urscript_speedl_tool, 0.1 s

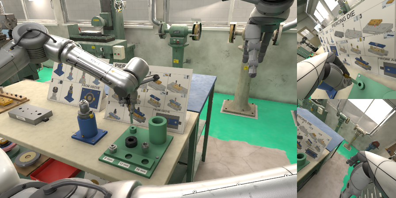R 250 150 487, 0 100 0, 41 0 91, 104, tips 9 -10 133, 25 112 135, 7 113 135, -11 113 131. L -91 417 752, 0 100 0, 51 0 -86, 0, tips 17 -38 134, 18 -61 135, 7 -48 72, -11 -44 64. Base. Camera 1400, -1 44 90, 100 3 0

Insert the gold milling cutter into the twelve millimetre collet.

speedl(in_tool([0.000, 0.000, 0.000, 0.00, 0.00, 0.00]), a=5) # right
rq_move(0) # right
set_thumb([0.000, 0.000, 0.000]) # right
set_index([0.000, 0.000, 0.000]) # right
set_middle([0.000, 0.000, 0.000]) # right
set_ring([0.000, 0.000, 0.000]) # right
speedl(in_tool([-0.125, -0.077, -0.167, 0.00, 0.00, 0.00]), a=5) # left
rq_move(255) # left
set_thumb([0.000, 0.000, 0.000]) # left
set_index([0.000, 0.000, 0.000]) # left
set_middle([0.000, -0.001, -0.015]) # left
set_ring([0.000, -0.006, -0.011]) # left
set_base([0.000, 0.000, 0.00])
